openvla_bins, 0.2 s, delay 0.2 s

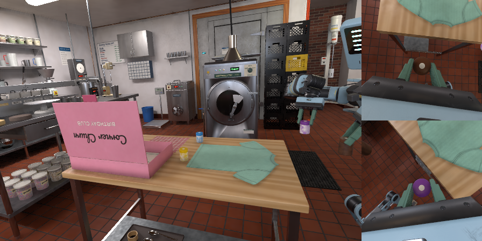R 603 8 975, -30 95 -12, -68 -12 72, 41. L 602 68 727, -38 82 43, 46 -24 86, 41. Base. Camera 436, -7 -97 -24

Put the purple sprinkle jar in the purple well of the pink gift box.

128 128 128 128 128 128 70 128 128 128 128 128 128 70 127 105 137
